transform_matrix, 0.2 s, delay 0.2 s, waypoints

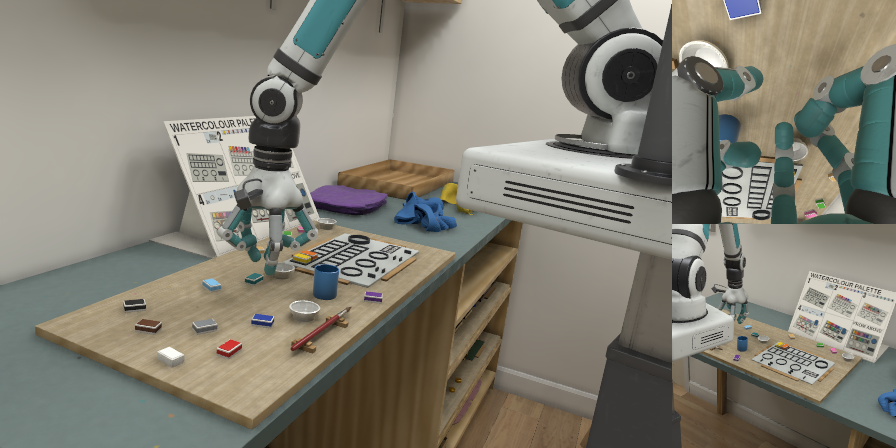R 464 266 96, 4 0 -100, 86 -50 3, 36, tips 0 -41 147, 26 -8 108, 10 15 147, -11 15 147, -26 -8 109. Base. Camera -186 875 406, 62 -74 -27, -75 -65 9
matrix: 0.502 0.864 0.036 0.464 0.865 -0.502 -0.002 0.266 0.016 0.032 -0.999 0.096; gripper: 0.036; thumb: 0.000 -0.041 0.147; index: 0.026 -0.008 0.108; middle: 0.010 0.015 0.147; ring: -0.011 0.015 0.147; little: -0.026 -0.008 0.109
base: 0.000 0.000 0.000

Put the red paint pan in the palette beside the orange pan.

matrix: 0.778 0.628 0.005 0.399 0.628 -0.778 0.005 0.364 0.007 -0.001 -1.000 0.104; index: 0.025 -0.008 0.108; middle: 0.011 0.015 0.147; ring: -0.011 0.016 0.147; little: -0.026 -0.008 0.108
